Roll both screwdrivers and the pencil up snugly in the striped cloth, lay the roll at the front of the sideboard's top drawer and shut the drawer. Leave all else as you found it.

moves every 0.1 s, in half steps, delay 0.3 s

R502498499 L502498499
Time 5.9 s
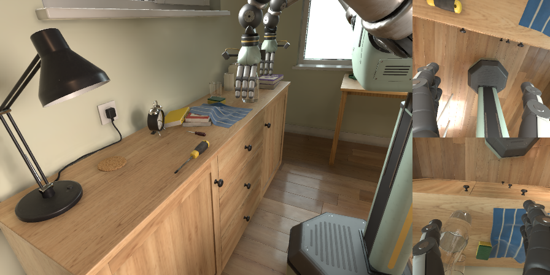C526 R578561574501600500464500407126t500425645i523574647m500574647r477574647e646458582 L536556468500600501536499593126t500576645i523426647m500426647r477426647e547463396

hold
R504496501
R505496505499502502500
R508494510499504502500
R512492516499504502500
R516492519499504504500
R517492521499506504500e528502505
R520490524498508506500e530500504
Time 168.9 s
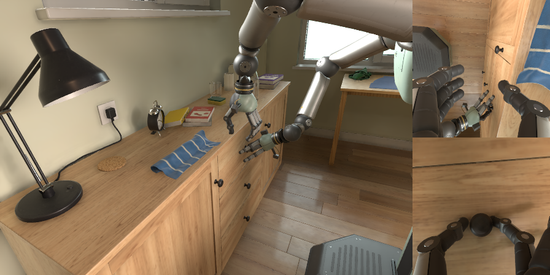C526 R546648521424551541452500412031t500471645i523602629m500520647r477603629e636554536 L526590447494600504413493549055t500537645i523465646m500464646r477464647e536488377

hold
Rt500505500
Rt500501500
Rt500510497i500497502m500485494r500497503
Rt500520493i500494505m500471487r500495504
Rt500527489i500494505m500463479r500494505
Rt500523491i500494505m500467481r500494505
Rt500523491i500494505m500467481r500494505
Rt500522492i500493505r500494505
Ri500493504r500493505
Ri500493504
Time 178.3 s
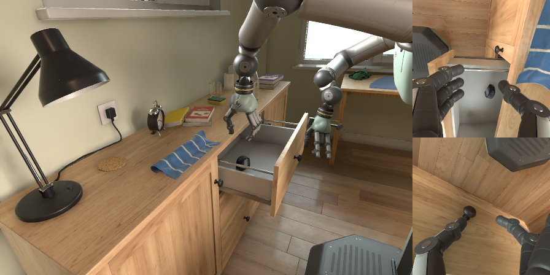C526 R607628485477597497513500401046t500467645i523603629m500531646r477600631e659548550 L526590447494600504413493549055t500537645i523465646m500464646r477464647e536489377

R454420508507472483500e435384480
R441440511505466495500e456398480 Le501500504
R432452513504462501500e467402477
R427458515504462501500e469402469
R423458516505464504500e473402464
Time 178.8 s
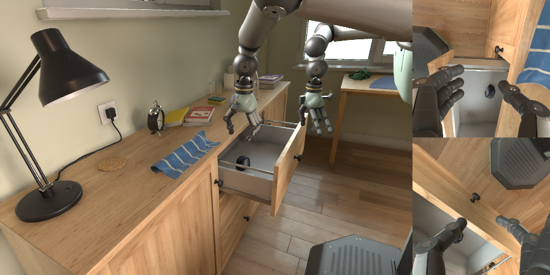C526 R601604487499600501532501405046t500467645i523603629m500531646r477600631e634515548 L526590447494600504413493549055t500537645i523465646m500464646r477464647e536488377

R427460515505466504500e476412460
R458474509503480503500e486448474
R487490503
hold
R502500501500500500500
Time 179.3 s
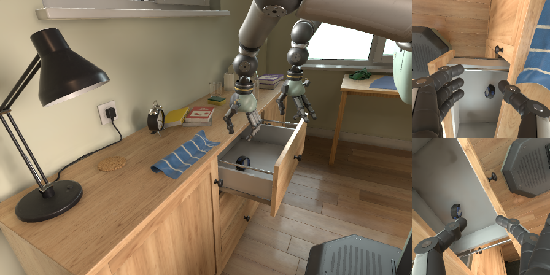C526 R581592492497600505562506422046t500467645i523603629m500531646r477600631e626489540 L526590447494600504413493549055t500537645i523465646m500464646r477464647e536488377

hold
hold
hold
hold
R504500499
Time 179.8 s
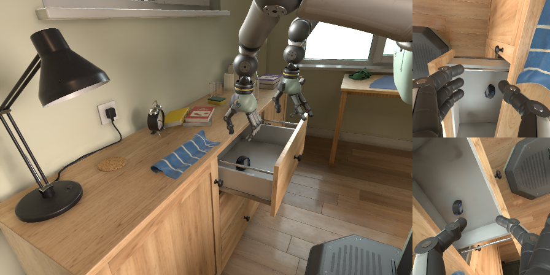C526 R579591492496600505565507424046t500467645i523603629m500531646r477600631e625487538 L526590447494600504413493549055t500537645i523465646m500464646r477464647e536488377

hold
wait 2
Rt500498501i500498501m500502501r500502498
Rt500487503i500492506m500512503r500496503
Rt500476504i500483512m500523503r500485510
Rt500466501i500477514m500535500r500478513
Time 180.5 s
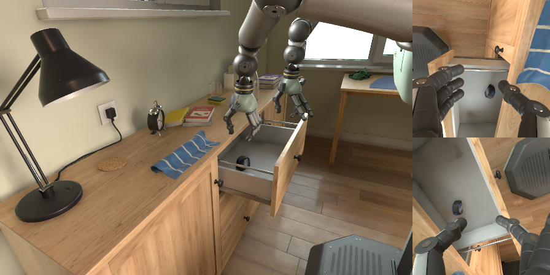C526 R579591492496600505565507424046t500467645i523603629m500531646r477600631e625487538 L526590447494600504413493549055t500537645i523465646m500464646r477464647e536488377

Rt500469498i500479512m500532497r500482509
Rt500478497i500486507
hold
Rt500492497r500500499
hold
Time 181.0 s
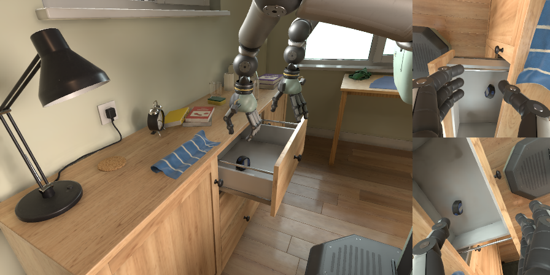C526 R579591492496600505564507424116t500434648i523578645m500568648r477576647e625487538 L526590447494600504413493549055t500537645i523465646m500464646r477464647e536488377

R482498497500494500500t500501499i500496500m500496500r500496500
R449498490499484502500t500505499i500493500m500493500r500493500
R425498486499478502500t500509500i500490500m500490500r500490500
R419498484500478500500t500511500i500490500m500490500r500490500
R419498484500478500500t500510500i500489500m500489500r500489500
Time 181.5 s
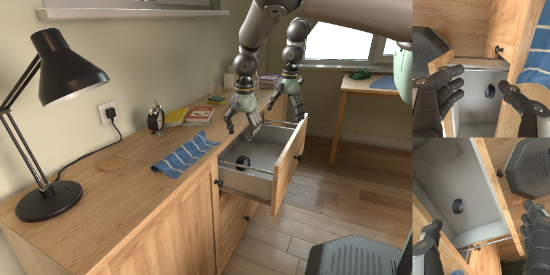C526 R576591492496600505567507426126t500427645i523572647m500571647r477572647e625487538 L526590447494600504413493549055t500537645i523465646m500464646r477464647e536488377

R419498484500478500500t500508500i500489500m500489500r500489500
R419498486501478502500t500506500i500489500m500489500r500489500e455502444
R419498486501476502500t500506500i500489500m500489500r500489500e456504440
R439498490499482502500t500506500i500489500m500489500r500489500e467508454
R472498495499492502500t500508500i500489500m500488500r500488500
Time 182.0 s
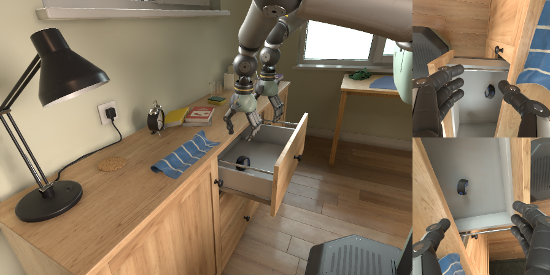C526 R553591488495600504581506442097t500440645i523556647m500555647r477556647e613488526 L526590447494600504413493549055t500537645i523465646m500464646r477464647e536488377

R496498499t500509499i500488500m500489500r500488500
Rt500510499i500495500m500495500r500495500
R504498501t500510500i500495500m500496500r500496500
Rt500510500r500498500
Rt500501500i500499500m500499500r500499500
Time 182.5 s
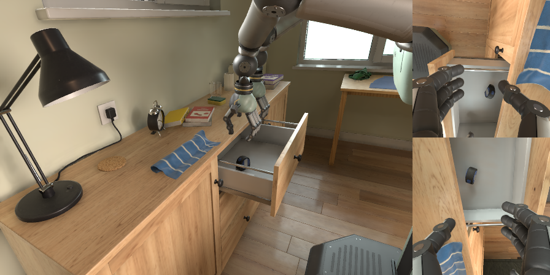C526 R542591486494600503587507451072t500449645i523539647m500539647r477539647e606489517 L526590447494600504413493549055t500537645i523465646m500464646r477464647e536488377

Rt500506499i500495499m500495499r500494499
Rt500502500i500499500m500499500r500499500 B503505500
Rt500505500 B508515500
Rt500508500i500497500m500498500r500498500 B515527500
Rt500502500i500501500m500501500r500501500 B522537500
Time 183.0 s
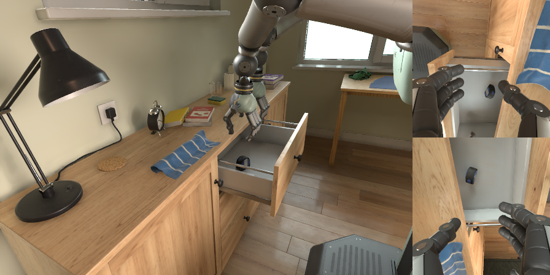C526 R542591486494600503587507451061t500457645i523536647m500536647r477536647e606489517 L526590447494600504413493549055t500537645i523465646m500464646r477464647e536488377

Rt500501500i500501500 B527546500
B529551500
B531553500
B530551500
B527546500
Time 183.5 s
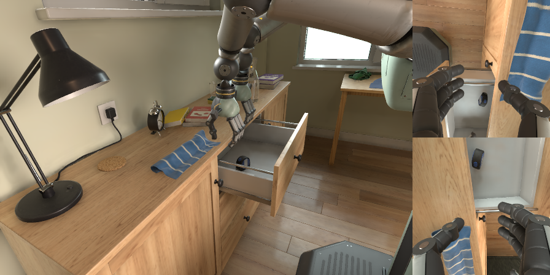C526 R524592475494600503587507451055t500463645i523535647m500535647r477535647e591489508 L507590436494600504413493549055t500537645i523465646m500464646r477464647e521488367

B522539500
B517530500
B511519500
hold
hold
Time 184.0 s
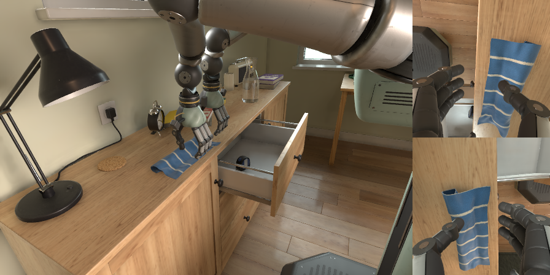C526 R498592460494600503587507451055t500463645i523536647m500536647r477536647e565489493 L482591421495600504413494549055t500537645i523465646m500464646r477464647e495488352

hold
hold
hold
hold
hold
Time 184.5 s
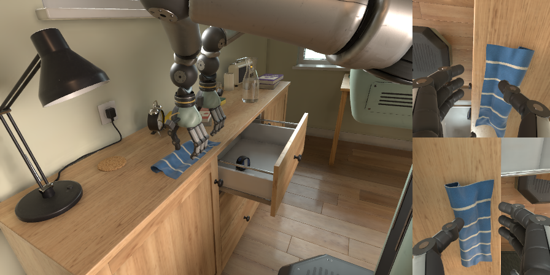C526 R497591459494600503587507450055t500463645i523536647m500536647r477536647e560489491 L480590420494600504413493550055t500537645i523465646m500464646r477464647e490488349

hold
hold
hold
R484506506498504501500 L481504516502504499500
R465512513495510503500 L461512531502508499500
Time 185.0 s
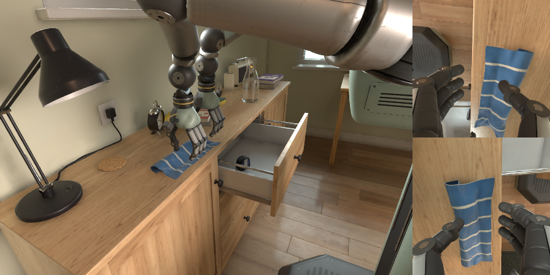C526 R496591459494600503587507451055t500463645i523536647m500536647r477536647e560489490 L479590419494600504413493549055t500537645i523465646m500464646r477464647e490488349

R460516518495512503500 L453514537502508499500
R462516517495512505500 L455514537505508497500
R465518513495510505500 L455512535505510497500
R472520511497508503500 L458512532504508499500
R484524506 L464520527504506499500
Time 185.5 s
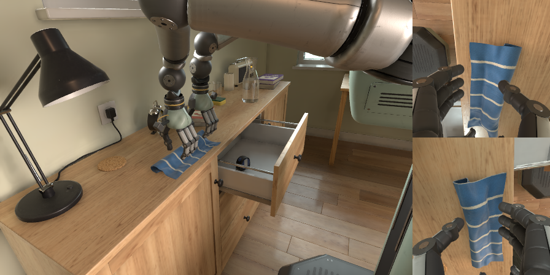C526 R488594461493600500583506444055t500463645i523536647m500536647r477536647e558492489 L471593426496600506416494554055t500537645i523465646m500464646r477464647e490490354

R495528503499502502500 L474528520504506499500
R499528502 L489534511
R502528501 L499536504
R504526499 L502536499
R504526499 L502532499
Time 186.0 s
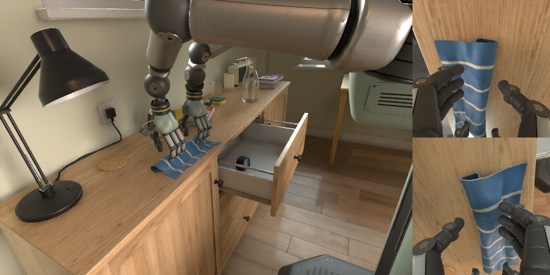C526 R483601463491600499580507440055t500463645i523536647m500536647r477536647e556499486 L461599433499600510420493559055t500537645i523465646m500464646r477464647e490496363

R502516501 L502520499
hold
hold
hold
Li500499501
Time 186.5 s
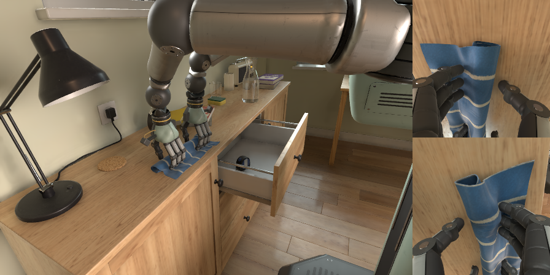C526 R483607463490600498580507440055t500463645i523536647m500536647r477536647e555503486 L460606433499600510420493559055t500537645i523464646m500464646r477464647e490502365

R504500499t500504500i500496500m500497500r500497500 L504502499500500500500t500496500i500503501m500503500r500504500
R505500497499500498500t500505500i500495500m500495500r500495500 L507502498t500495500i500504501m500505500r500505500
R505498497t500505500i500495500 L507502498501500498500t500495500i500504501r500505500
R507498498499500498500t500505500i500495500m500495500r500495500 L507502496501500498500t500495500i500505500m500505500r500505500
R507500496497500497500t500505500i500495500m500495500r500495500 L507502496499500498500t500494500i500505500m500505500r500505500
Rt500505500i500495500m500495500r500495500 L507502496t500494500i500505500m500505500r500505500
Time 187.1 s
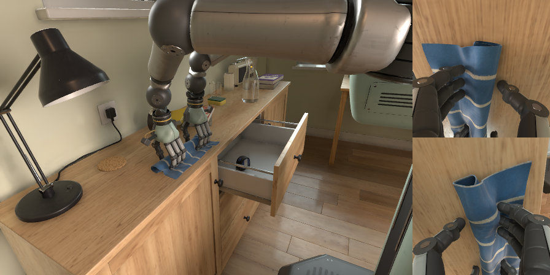C526 R483607463491600498580506440050t500466645i523533647m500533647r477533647e555503486 L461606433499600509420494559050t500534645i523467646m500467646r477467647e490502365

R505498497499498498500t500505500i500495500m500495500r500495500 L507502496t500494500m500505501r500505500
R507498496497498497500t500505500i500495500m500495500r500495500 L507502496501500498500t500494500i500504501m500505500r500505500
R507498496497500497500t500506500i500495500m500495500r500495500 L507502496t500494500i500504501m500505500r500505500
R507500496499500498500i500494500m500495500r500495500 L507502496499500498500t500494500i500504501m500506500r500505500
R505500497499500498500t500501500i500494500m500494500r500495500 L507502496t500494500i500504501m500505500r500505500
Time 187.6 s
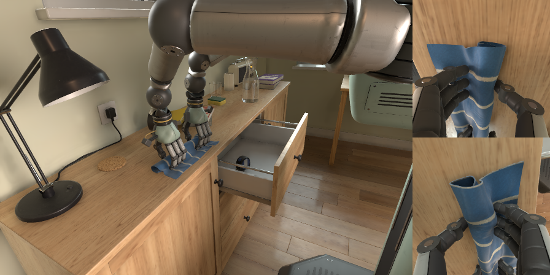C526 R484607462494600496580503440039t500470645i523527647m500527647r477527647e554504485 L462607432501600508420496559037t500528645i523472646m500473647r477473647e490502365

R504500499i500494499r500494499 L509502496t500494500i500504501m500505500r500505500
Rt500502499i500493499m500494499r500494499 L507502496501500498500t500494500i500504501m500506500r500506500
Rm500493499r500494499 L507502496499500498500t500494500i500504501m500505500r500506500
Rt500503499i500494500r500494500 L509502496t500493499i500505500m500506500r500506500
Rt500503499i500494500m500494500 L509504496499500498500t500493499i500505500m500506500r500506500
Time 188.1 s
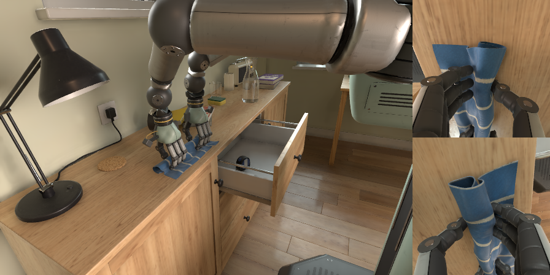C526 R485607461496600494580500440036t500469646i523521647m500523647r477523647e554504485 L464607431502600507420498559022t500520646i523479646m500481647r477481647e490502365

Rt500503499i500494500m500498500r500497500 L507502496t500493499i500505500m500506499r500506499
Rt500503499i500493499m500499499r500498499 Lt500498499i500505500m500507499r500507499e502496507
Rt500503499i500492499 Li500505500m500507499r500507499
Rt500502499i500492499 Lt500499499i500505500
Ri500497499r500498499 Li500505500m500507499r500507499
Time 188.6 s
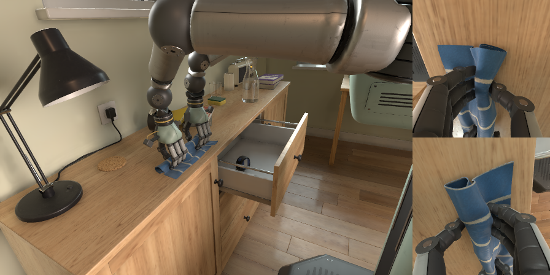C526 R485607461496600494580500441037t500466646i523517648m500521648r477521648e554504485 L465607431504600506420500560011t500515646i523486646m500487647r477487647e490502365

Rt500509498i500495497m500496499r500495498 Li500505500m500507499r500507499
Rt500515496i500492496m500493498r500492497 Li500505500m500507499r500507499
Rt500519495i500490496m500491498r500491497 Lt500497499i500506500m500507499r500508499
Lt500497499i500506500m500508499r500508499
Lt500495498i500502499m500504498r500504498
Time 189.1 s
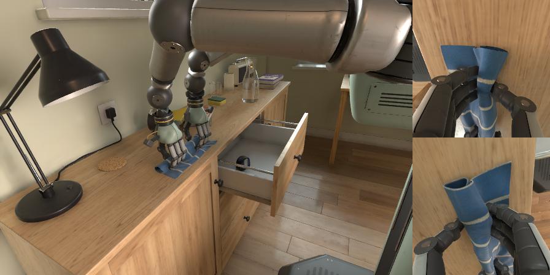C526 R485607462496600494580500440037t500466645i523515647m500521646r477520647e554504485 L465607430504600506420500560009t500518646i523490647m500491648r477492648e490500365

Lt500488496i500505498m500506497r500507497
R502494499 L502498499t500482493i500507496m500509495r500509495
R505476497 L505480497t500481493i500509496m500510495r500511495
R510460494t500516497i500491497m500494498 L510462494t500486495i500507497m500507497r500508496
R517452492t500511498i500494498m500496499r500494499 L517452492m500507497
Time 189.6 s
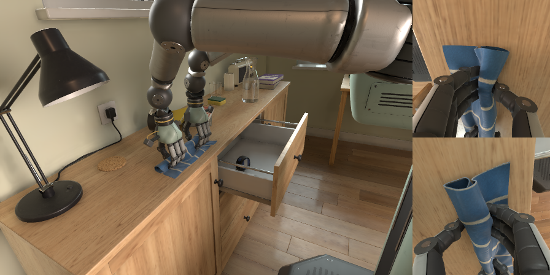C526 R485607462496600494580500440035t500467645i523514647m500519646r477520646e554504485 L465607430504600506420500560008t500519646i523492647m500494648r477494648e490500365

R521452491t500509498m500497499r500495499 L522452489t500485495m500508497
R521454491t500511498r500494499 L522454489i500508497r500507497
R519458491t500512497i500493497m500495498r500493498e509468505 L519454491t500484494r500508497
R519458491t500514497i500492497r500492498e509470505 L519456491t500483493i500509496m500509496r500508496
R517464490t500516496i500491497m500494498r500491497 L517464492t500482493m500510496r500509496
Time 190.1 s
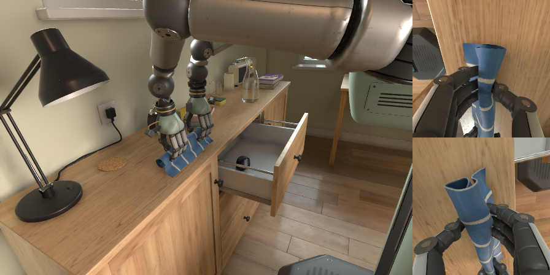C526 R488597460496600494580500440035t500467645i523514647m500519647r477520647e557498488 L468597429504600506420500559007t500518646i523491647m500494647r477496647e490495361

R512478495t500517496i500490497m500493498r500491497 L512480495i500510496
hold
hold
hold
hold
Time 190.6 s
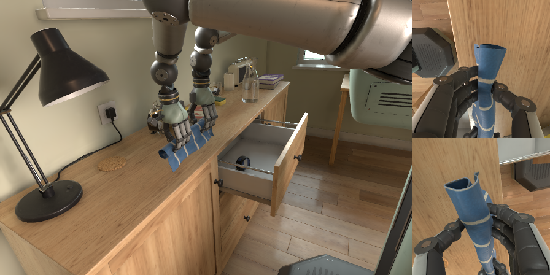C526 R492589458496600494580500440035t500467645i523514647m500519646r477520647e560491491 L472589427504600506420500559006t500518646i523491647m500494648r477496647e490489356

hold
hold
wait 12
B500499500
B500498500
B500497500
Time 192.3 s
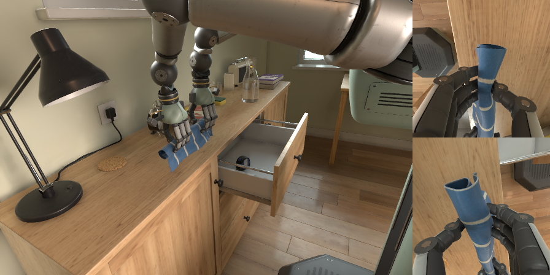C526 R492589458496600494580500440034t500467645i523514647m500519646r477520647e560491490 L471589427504600506420500559006t500518646i523491647m500494648r477496647e490489356

B500496500
B500496500
B500495500
B500495500
B500494500
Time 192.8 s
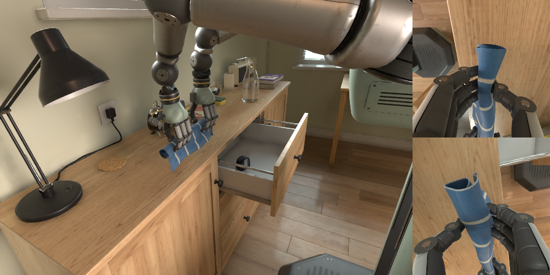C526 R492589459496600494580500440034t500467645i523514647m500519646r477520647e560491492 L472589428504600506420500559006t500518646i523491647m500494648r477496647e491489357

B500493500
B500493500
B500492500
B500492500
B500491500
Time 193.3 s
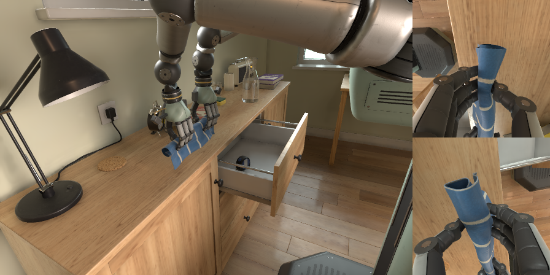C526 R494589462496600494580500440034t500467645i523514647m500519646r477520647e562491494 L474589431504600506420500559006t500518646i523491647m500494648r477496647e493489360

B500491500
B500490500
B500490500
B500490500
B500490500
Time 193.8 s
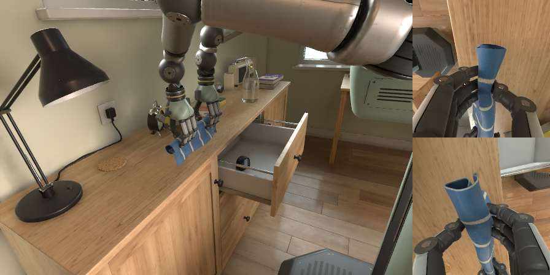C526 R496589466496600494580500440034t500467645i523514647m500519646r477520647e564491498 L476589435504600506420500559006t500518646i523491647m500494648r477496647e495489364

B500490500
B500489500
B500489500
B500489500
B500489500
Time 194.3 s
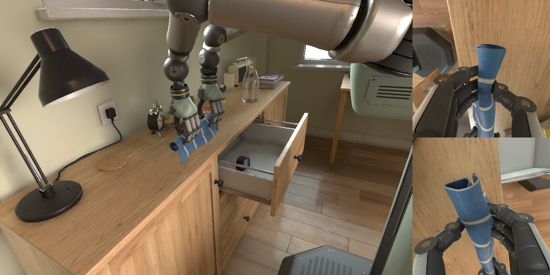C526 R499589471496600494580500440034t500467645i523514647m500519646r477520647e567491503 L479589440504600506420500559006t500518646i523491647m500494648r477496647e498489369

B500489500
B500489500
B500490500
B500490500
B500490500
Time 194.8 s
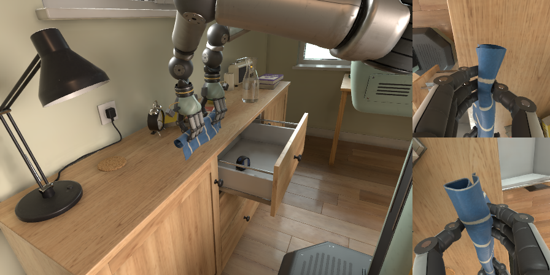C526 R502589476496600494580500440034t500467645i523514647m500519646r477520647e570491508 L482589445504600506420500559006t500518646i523491647m500494648r477496647e501489374

B500490500
B500491499
B500491499
B500492500
B500492501
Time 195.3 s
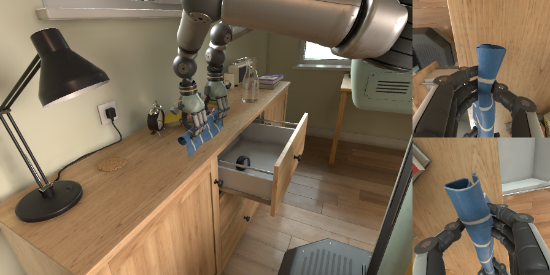C526 R505589481496600494580500440034t500467645i523514647m500519646r477520647e572491513 L484589450504600506420500559006t500518646i523491647m500494648r477496647e503489379

B500493500
B500493500
B500494500
B500494500
B500495500
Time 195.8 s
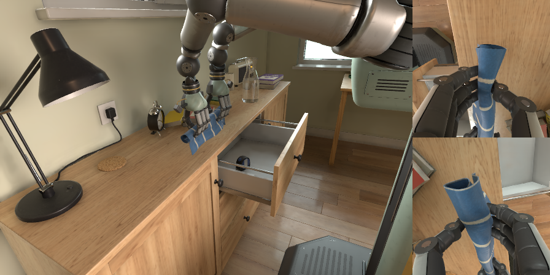C526 R507589485496600494580500440034t500467645i523514647m500519646r477520647e575491517 L487589454504600506420500560006t500518646i523491647m500494648r477496647e505489383

B500496500
B500497500
B500497500
hold
hold
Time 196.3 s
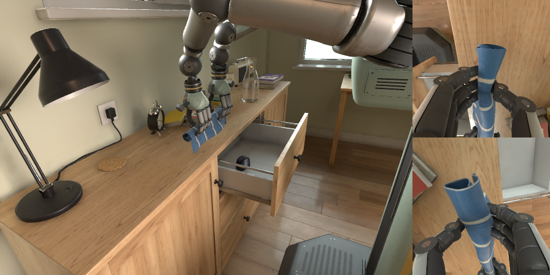C526 R508589487496600494580500440034t500467645i523514647m500519646r477520647e576491520 L488589456504600506420500560006t500518646i523491647m500494648r477496647e507489385

B500499500
hold
hold
B500499500
B500497500
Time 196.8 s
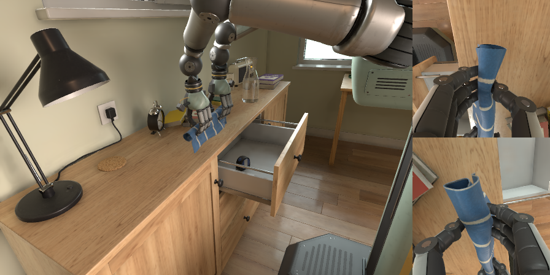C526 R509589488496600494580500440034t500467645i523514647m500519646r477520647e577491520 L488589457504600506420500560006t500518646i523491647m500494648r477496647e507489386

B500496500
B500496500
B500496500
B500495500
B500494500
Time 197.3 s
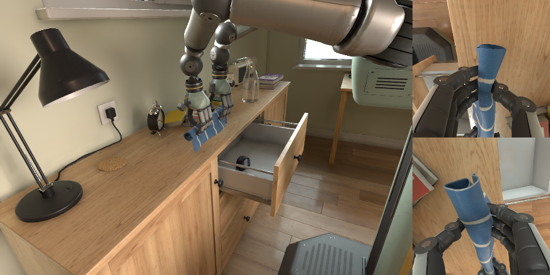C526 R509589489496600494580500440034t500467645i523514647m500519646r477520647e577491521 L489589458504600506420500560006t500518646i523492647m500494648r477496647e508489387

B500493500
B500493500
B500492500
B500491500
B500491500
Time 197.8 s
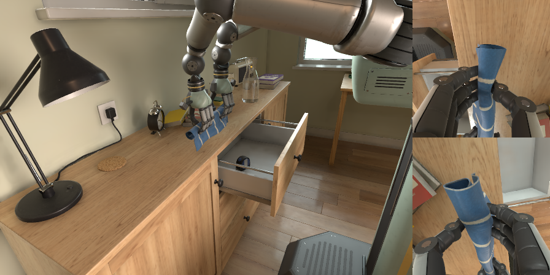C526 R511589492496600494580500440034t500467645i523514647m500519646r477520647e579491524 L490589461504600506420500560006t500518646i523492647m500494648r477496647e509489390

B500491499
B500491499
B500490500
B500490501
B500490500
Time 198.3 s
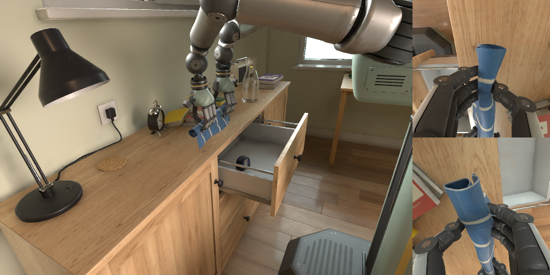C526 R513589496496600494580500440034t500467645i523514647m500519646r477520647e581491528 L493589465504600506420500560006t500518646i523491647m500494648r477496647e512489394

B500489500
B500489500
B500489500
B500489499
B500489500
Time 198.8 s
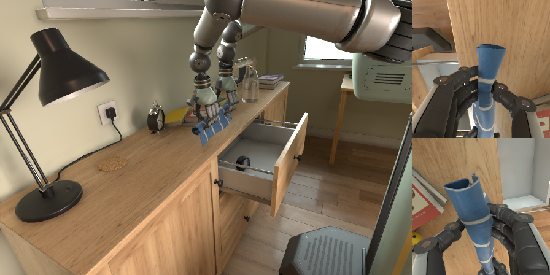C526 R516589501496600494580500440034t500467645i523514647m500519646r477520647e584491533 L496589470504600506420500560006t500518646i523491647m500494648r477496647e514489399

B500490500
B500490500
B500489500
B500489500
B500490500
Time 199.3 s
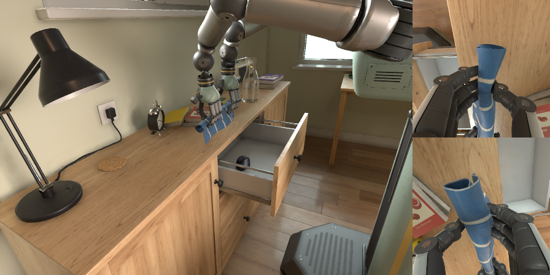C526 R519589506496600494580500440034t500467645i523514647m500519646r477520647e587491538 L499589475504600506420500560006t500518646i523491647m500494648r477496647e517489404

B500491500
B500491500
B500491500
B500491500
B500492500
